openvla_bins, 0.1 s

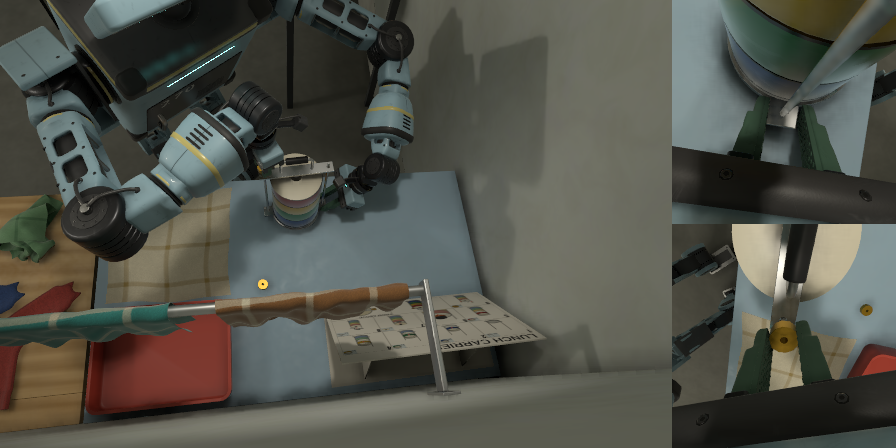R -161 -128 939, -10 36 93, 54 81 -25, 23. L -33 -62 1191, -71 36 61, -18 -93 34, 28. Base. Camera 1106, 10 -36 -93

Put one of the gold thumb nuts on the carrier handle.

128 129 130 128 128 128 28 128 128 128 128 128 128 2 128 128 128
